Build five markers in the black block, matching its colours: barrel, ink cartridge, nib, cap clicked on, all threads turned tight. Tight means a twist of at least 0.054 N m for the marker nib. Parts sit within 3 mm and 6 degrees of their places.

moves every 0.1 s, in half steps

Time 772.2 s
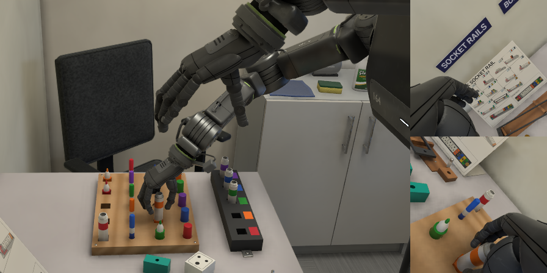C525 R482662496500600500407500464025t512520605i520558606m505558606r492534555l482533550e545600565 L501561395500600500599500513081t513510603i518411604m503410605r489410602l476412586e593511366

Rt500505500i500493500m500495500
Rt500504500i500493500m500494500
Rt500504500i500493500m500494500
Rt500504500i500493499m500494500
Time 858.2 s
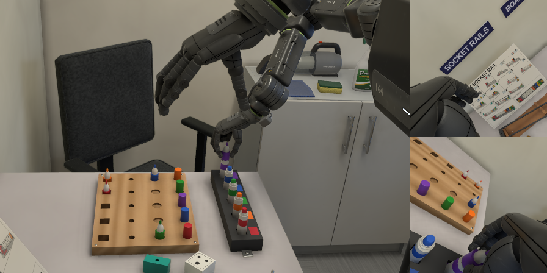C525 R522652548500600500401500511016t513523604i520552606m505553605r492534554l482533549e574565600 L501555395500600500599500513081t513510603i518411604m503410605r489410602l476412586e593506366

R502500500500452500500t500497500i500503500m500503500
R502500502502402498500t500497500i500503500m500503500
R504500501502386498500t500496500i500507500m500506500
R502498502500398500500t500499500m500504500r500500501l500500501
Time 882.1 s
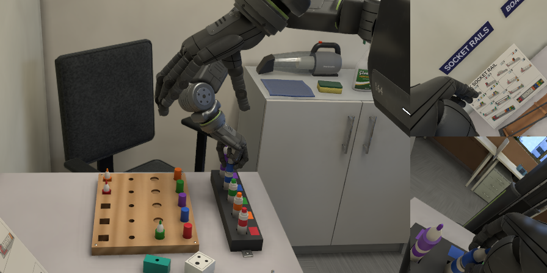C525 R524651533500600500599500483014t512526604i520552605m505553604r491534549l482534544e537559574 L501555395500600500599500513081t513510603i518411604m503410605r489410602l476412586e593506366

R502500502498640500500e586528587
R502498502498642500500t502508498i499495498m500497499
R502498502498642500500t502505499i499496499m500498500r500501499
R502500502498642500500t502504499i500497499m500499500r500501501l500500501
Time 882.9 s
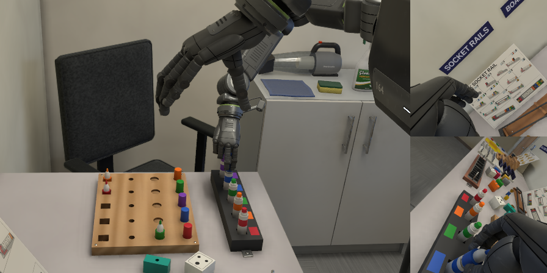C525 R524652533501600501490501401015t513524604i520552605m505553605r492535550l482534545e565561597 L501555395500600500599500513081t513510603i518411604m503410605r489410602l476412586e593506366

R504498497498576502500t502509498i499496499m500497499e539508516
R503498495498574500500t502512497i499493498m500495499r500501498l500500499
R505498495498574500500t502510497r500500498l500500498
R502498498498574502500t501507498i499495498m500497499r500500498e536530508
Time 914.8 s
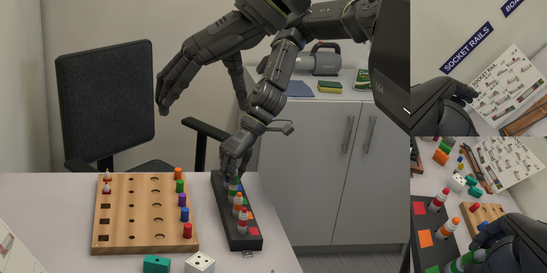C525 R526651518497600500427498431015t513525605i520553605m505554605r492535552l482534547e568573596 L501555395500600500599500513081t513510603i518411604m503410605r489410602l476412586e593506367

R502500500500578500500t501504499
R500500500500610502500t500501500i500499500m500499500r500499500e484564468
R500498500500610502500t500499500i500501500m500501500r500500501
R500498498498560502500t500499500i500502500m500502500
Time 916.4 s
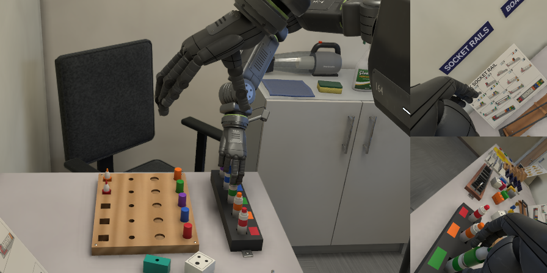C525 R526652519496600500508500400028t513519605i520559605m505559605r492534555l482534549e557565592 L501555395500600500599500513081t513510603i518411604m503410605r489410602l476412586e593506367

R501496496498376500500
R499496496500368500500e424516434
R500498498502366500500e415506421
R500498498504364501500
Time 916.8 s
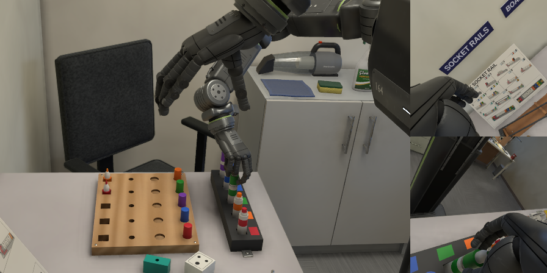C525 R526651518498600496574499433028t513519605i520559605m505559605r492534555l482533550e546569582 L501555395500600500599500513081t513510603i518411604m503410605r489410602l476412586e593506367

R500498500504364501500e417484407
R500498498504364501500e412460391
R500498500504364501500e417446384
R498498502507364503500e429442384
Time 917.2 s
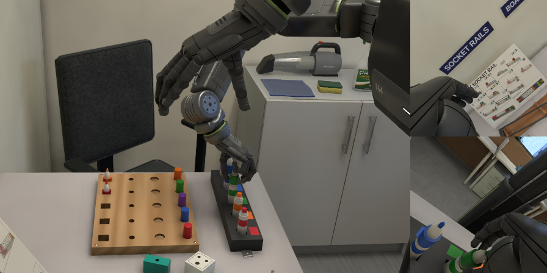C525 R526651517500600496600500506028t513519605i520559605m505559605r492534555l482533550e532564566 L501555395500600500599500513081t513510603i518411604m503410605r489410602l476412586e593506367

R498498502507366503500t500502500i500499500m500499500e444442390
R500498502507380503500t500506500i500495500m500496500e459452404
R500498502505402503500
R501498504504436501500t500505500i500495500m500496500
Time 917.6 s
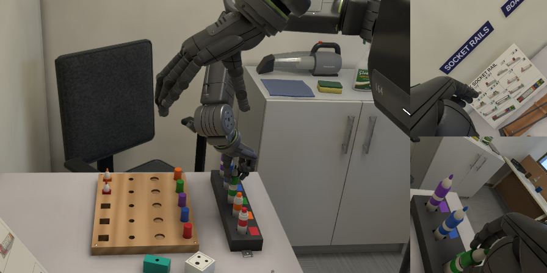C525 R526651517500600499571500570020t513523605i520556605m505557605r492534555l482533550e525556549 L501556395500600500599500513081t513510603i518411604m503410605r489410602l476412586e593506367

R501498504502466502500t500502499i499499500m500499500
Rt501507498i499497499m500497499r500500499l500500499
Rt501508498i499496499m500497499r500500497l500500498
Rt500504499i500497499m500498499
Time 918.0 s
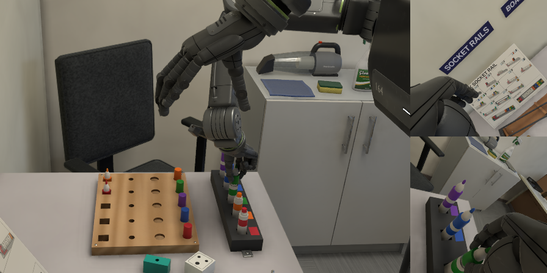C525 R526651518500600500560500580016t513526604i520554605m505555605r492534555l482533549e524555547 L501555395500600500599500513081t513510603i518411604m503410605r489410602l476412586e593506366

Rt500504499l500500498
R502500500500510500500t500506498i500496499m500497499r500500498l501500498
R502500502500532500500r500500498
R502500502500562500500i499496499r500500498l501501498e509510527
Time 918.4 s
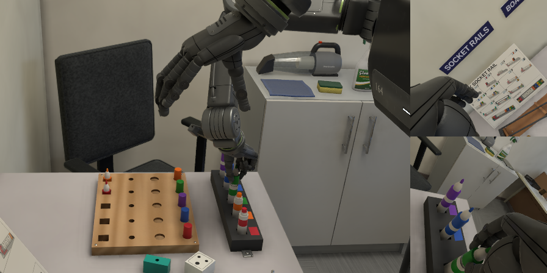C525 R526651517500600500565500576014t512527604i520554605m505554604r492534552l483533546e524556548 L501556395500600500599500513081t513510603i518411604m503410605r489410602l476412586e593506366

R502500502500594500500t501507498r500500498 Le496502499
R502500502500616500500r500500498l500500498e523514561
R500500502500628500500t502508498i499496499m500497499r500500498l500500498
R500498502498634500500t502509498i499495499m500496499r500501498e539512585
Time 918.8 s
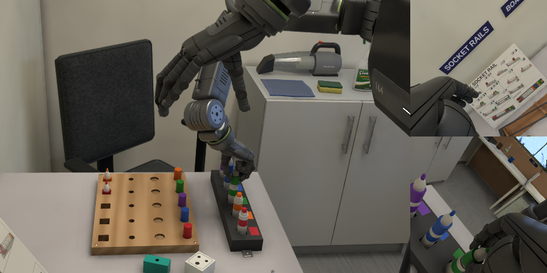C525 R526651517500600500597500525014t512527604i520554605m505554604r492534549l482534544e528558557 L501556395500600500599500513081t513510603i518411604m503410605r489410602l476412586e593506366

R502498502498634500500l500501499e556528600
R502498502498634500500t501509498m500495499
R503500504500634500500t501510497i499494498r499501499
R503500504500636500500
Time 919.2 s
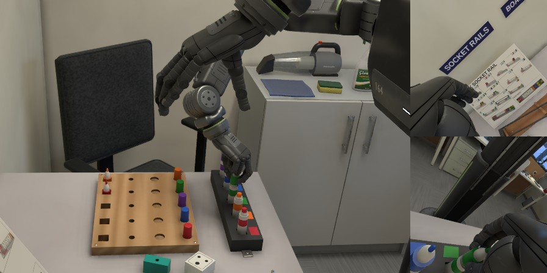C525 R526651518500600500586500449014t512527604i520553605m505554605r492535548l482534543e537562574 L501555395500600500599500513081t513510603i518411604m503410605r489410602l476412586e593506366

R502500502498636500500
R502500500498634500500e580504577
R502500500498630502500e581508567
R502500502500624502500e570508553
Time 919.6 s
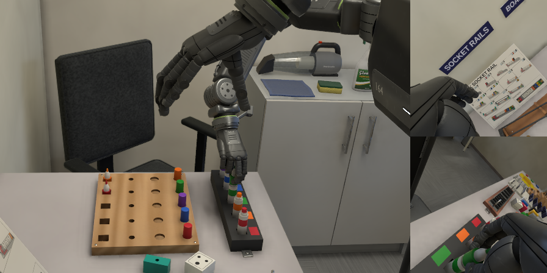C525 R526652518500600501524501403014t512527604i520553605m505553605r491535548l482535543e550562587 L501555395500600500599500513081t513510603i518411604m503410605r489410602l476412586e593506366

R504498499498610502500e564512544
R505498495496596501500e561528534
R505498493496590501500
R503498495498598502500e567560523
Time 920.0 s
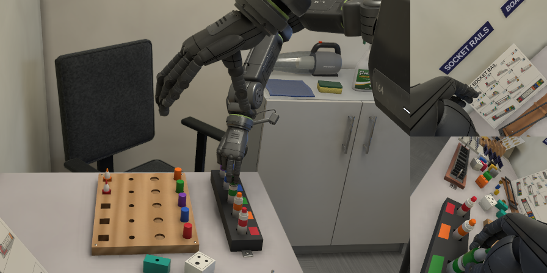C525 R526652518502600501464502407014t512527604i520553605m505553605r491535548l482535543e561566594 L501555395500600500599500513081t513510603i518411604m503410605r489410602l476412586e593506366

R502498500501610504500
R498498502499624506500
R496498501499630506500t502509498i500496499r500501499l500501500
R496496499497620507500t501504499i500498499m500498499l500501500
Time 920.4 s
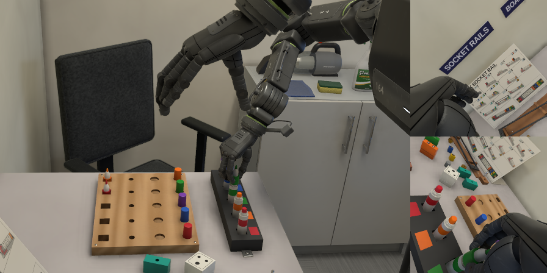C525 R526652518502600501414502450014t512527604i520553605m505553605r491535547l482535543e568577595 L501555395500600500599500513081t513510603i518411604m503410605r489410602l476412586e593506366

R498496498499598504500t500499500i500501500m500501500r500499500l500499500
R500496498501546504500t500499500r500499500l500499500
R504498497500490502500t500498500i499502500m500502500
R504498499500434502500t500498500i500502500m500502500
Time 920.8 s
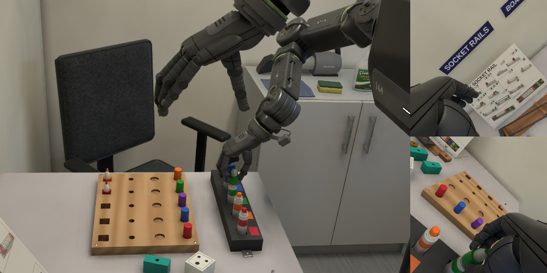C525 R526652518501600500401500484017t512525604i520554605m505555605r491535547l482534543e567584592 L500556395500600500599500513081t513510603i518411604m503410605r489410602l476412586e593506366

R504500501500396500500t500496500i500504500m500504500
R504500501500380500500t500497500i500503500e498434523
R502498500498380500500t501497500r500500501l500500502
R500496500498388500500t501498500i500501500r500499505l500499503
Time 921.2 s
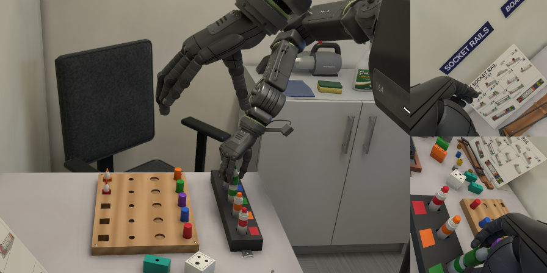C525 R527652518501600501424502435024t512521604i520558605m505558605r491535547l482534543e568574596 L501555395500600500599500513081t513510603i518411604m503410605r489410602l476412586e593506366

R498494498496396503500t501498500r500499504l501499505e449448488
R496494501498400502500i500501500
R496496501498396502500r500500502
R498496500498386500500l500500501
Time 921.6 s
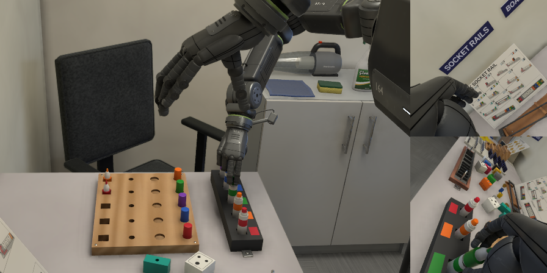C525 R526652518500600502483502401027t513520604i520559605m505559605r491534552l482533548e560566593 L501556395500600500599500513081t513510603i518411604m503410605r489410602l476412586e593506366

R501496496498376498500m500501500r500500502l500500501
R503494493496370499500r500500502l500500501
R503496495498366498500l500500501e426516436
R504496497498364498500r500500502l500500501
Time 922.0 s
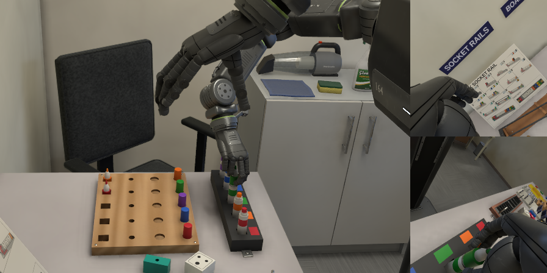C525 R526652518499600500545501411027t513519604i520559605m505560605r492534554l482533549e550569585 L501555395500600500599500513081t513510603i518411604m503410605r489410602l476412586e593506366

R502496498500364498500e416500415
R502498498502364500500e412480404
R502498498502364500500e410460392
R502498500502364500500e418442388
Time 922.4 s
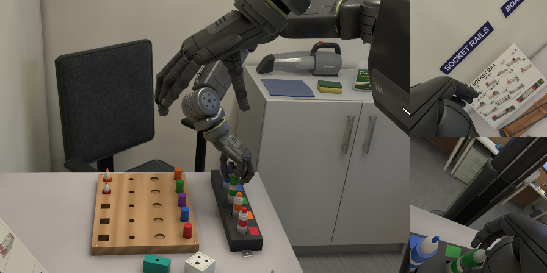C525 R526652517500600499598500479027t513519604i520559605m505560605r492534555l482533550e536567571 L501555395500600500599500513081t513510603i518411604m503410605r489410602l476412586e593506366

R500496502502364500500e430444388
R500496502502364502500e442446388
R501496504504374501500t500505500i500497500m500495500e457450402
R501498504502394502500
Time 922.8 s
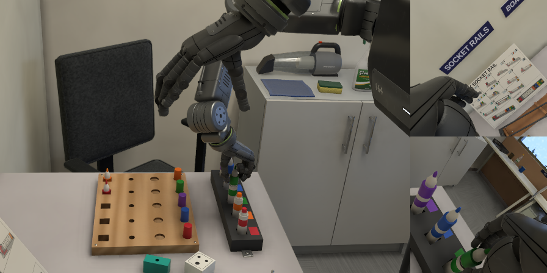C525 R526652517500600499584501554026t513520604i520559605m505559605r492534555l482533550e526558553 L501556395500600500599500513081t513510603i518411604m503410605r489410602l476412586e593506366

R501498504502424500500i500497500
R502498502502458500500t500503500i500497500m500497500
Ri500497500
Rt500503499i500499500
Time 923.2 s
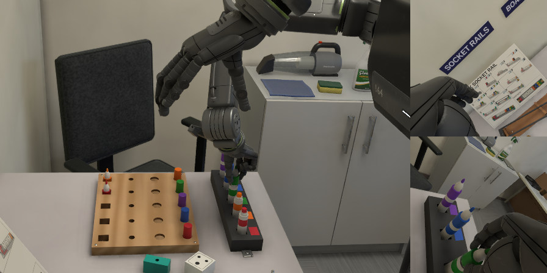C525 R526651517500600500561500579017t513524604i520555605m505554605r492534556l482533550e524555547 L501555395500600500599500513081t513510603i518411604m503410605r489410602l476412586e593507366

Rt501508498i500498500m500496499r500500498l501500498
Rt500505499i500499500m500497499
R502498502500504500500r500500497
R502498502500524500500t500504499i499498499l500500498
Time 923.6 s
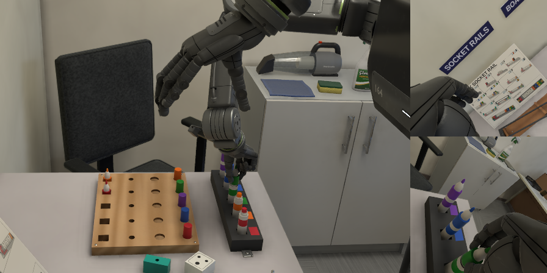C525 R526652517500600500561500579015t513526604i520554605m505554605r492534554l482533548e524555547 L501556395500600500599500513081t513510603i518411604m503410605r489410602l476412586e593507366

R500500502500552500500t500506498m500496498r500500498
R500500502500586500500t500507498i499496499m500495498r500500498l500500498e513516540
R502500502498610500500t501508498r500500498
R502500502498626500500t501509498m499495498r500500498l501501498e528514570
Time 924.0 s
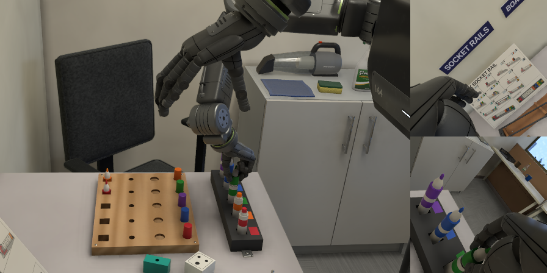C525 R526652517500600500588500547015t513526604i519554605m506553605r492534551l482533546e526558553 L501556395500600500599500513081t513510603i518411604m503410605r489410602l476412586e593507366

R502500502500632500500t501510497i500496499m499494498r500500498
R502500502500634500500r500500498l500501498e548524589
R502500502500634500500t501510497i500495499r500501498e567534606
R502498502498634500500
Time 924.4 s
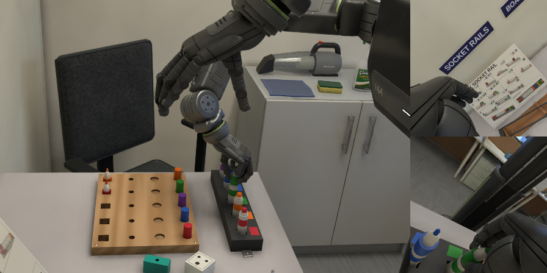C525 R526652517500600501596500471014t513527604i520553605m505553605r492534549l482534544e534561568 L501556395500600500599500513081t513510603i518411604m503410605r489410602l476412586e593507366

R503498504498634500500l500501499
R502500502498634500500
R502500502498634500500
R502500500498628500500r500501499e577498568
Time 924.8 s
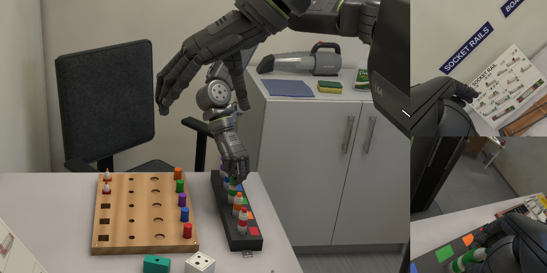C525 R526652518500600501547501412013t513527604i520553605m505553605r492534548l482535543e547563584 L501555395500600500599500513081t513510603i518411604m503410605r489410602l476412586e593507366

R502500502500622502500
R502500500500610502500e552494540
R506498497498598500500e550512532
R507498493496588501500e563540534
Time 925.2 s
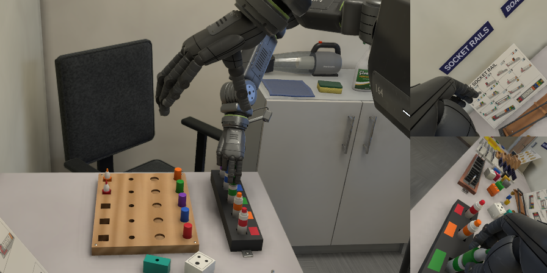C525 R526652518501600502481502402013t513527604i520553605m505553605r492535547l482535543e556563592 L501555395500600500599500513081t513510603i518411604m503410605r489410602l476412586e593507366

R505498495496590503500e566556527
R502498500498598502500
R498498502501608504500
R498498500499620504500
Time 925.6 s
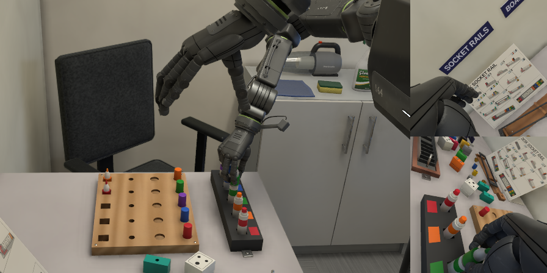C525 R526652518502600501439502421013t512527604i520553605m505553605r492535547l482535543e566571596 L501555395500600500599500513081t513510603i518411604m503410605r489410602l476412586e593507366

R498498498499624506500t501507498i499497499m500496499r500501500
R497496496499612506500t500502500i500499500m500499500r500501500
R500496498499584504500t500499500i500501500m500501500r500499500
R502498498500528502500t500499500i500501500m500501500r500499500e488516488
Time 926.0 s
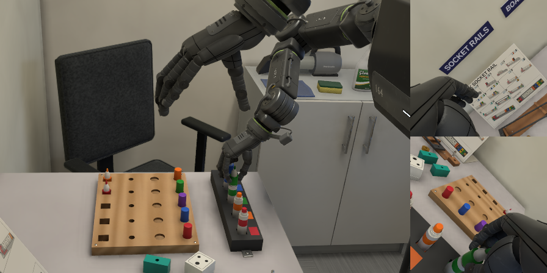C525 R526652518501600500403501477015t512526604i520554605m505553605r492536547l482535543e565582592 L501555395500600500599500513081t513510603i518411604m503410605r489410602l476412586e593507366

R502498500500472502500t500498500i500502500m500502500
R502500500502420502500t500498500i500503500m500503500
R504500501502390500500t500496500i500504500m500504500
R504500501500380500500r500500501l500500501
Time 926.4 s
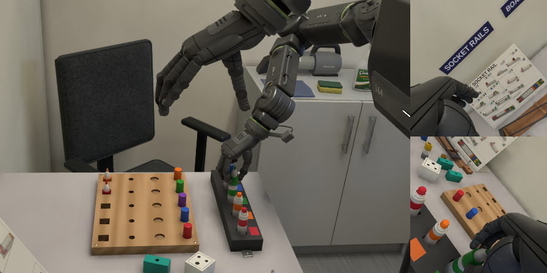C525 R526652518500600500408501461020t512524604i520556605m505556605r492535547l482535543e566577594 L501555395500600500599500513081t513510603i518411604m503410605r489410602l476412586e593507366

R502496500498382500500t501497500m500502500r500500503l500498502
R500496498496392501500t501498500i500501500r500499503l501498505e461442495
R498494498496402501500r500499506l500499503
R496496501498410502500t500499500l500500502
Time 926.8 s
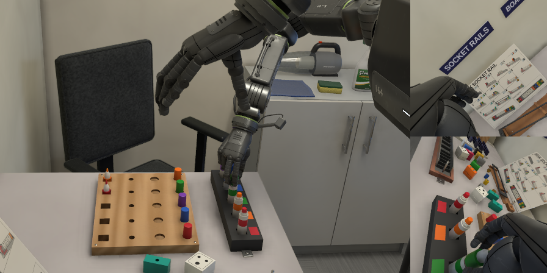C525 R527652518501600501459501409026t513520604i520559605m505559605r492534551l482533547e562567595 L501555395500600500599500513081t513510603i518411604m503410605r489410602l476412586e593507366

R494496503500408502500l500500501e453486474
R498496500500396500500r500500502l500500501
R502496498498384498500l500500501
R503494495496372499500l500500501
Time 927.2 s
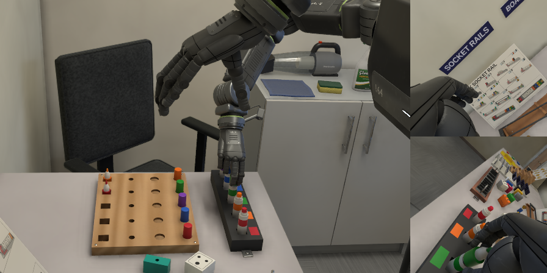C525 R526652518500600502516502401026t513520604i520559605m505559605r492534555l482534548e554566590 L501555395500600500599500513081t513510603i518411604m503410605r489410602l476412586e593507366

R503496495496368499500l501499502
R501496496498366498500e422510426
R502498498500366500500l500500501
R502498500500366500500l500500501e417484409
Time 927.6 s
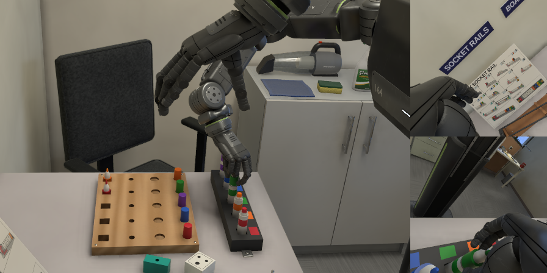C525 R526652518500600499581500441026t513520604i520559605m505559605r492534555l482533550e543569579 L501555395500600500599500513081t513510603i518411604m503410605r489410602l476412586e593507366

R502498500502366500500e417470399
R500498502502366502500e420454392
R498498502502366502500e430444390
R500498502502366502500e443446394
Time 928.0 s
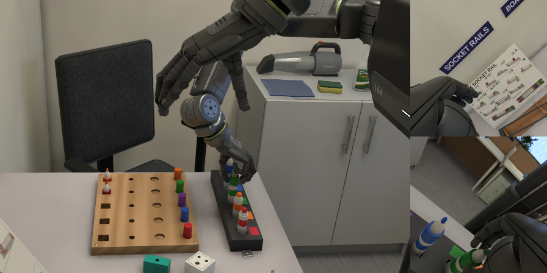C525 R526652517500600499600500506026t513520604i520559605m505559605r492534555l482533550e530563562 L501555395500600500599500513081t513510603i518411604m503410605r489410602l476412586e593507366

R501498504502374502500t500504500i499495500m501495500e454448398
R501498504502392502500
R501498504502422502500t500504500i500495500m500495500
R500498502502456502500t500499500i500499500m500499500
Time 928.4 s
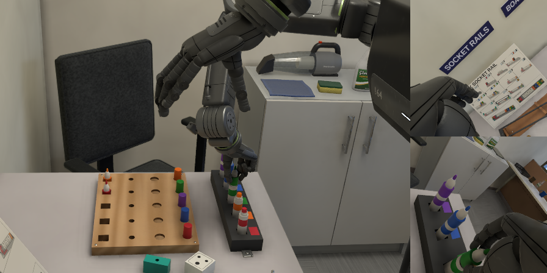C525 R526652517500600499569500573018t513523604i520554605m506554605r492534555l482533550e525556549 L501556395500600500599500513081t513510603i518411604m503410605r489410602l476412586e593508367

Rt500504499i500498499m500498499l500500499
Rt501509498i499496499m500496498r500500498l500500498
Rt501512497i499495499m500494498
R502500502500500500500t500508498m500496499r500500497l501500498
